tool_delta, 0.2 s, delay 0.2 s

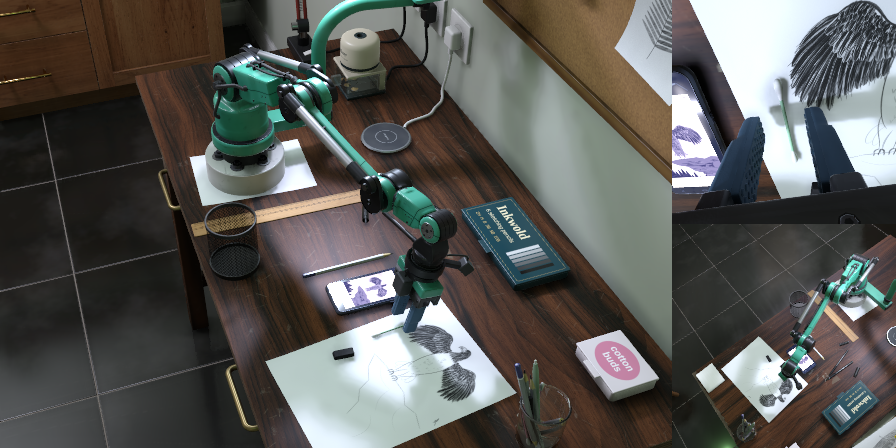R 104 974 886, -21 98 -4, 41 5 -91, 27. Camera 998, 0 66 75, 100 0 0

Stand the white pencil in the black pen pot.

R519427473498489504500
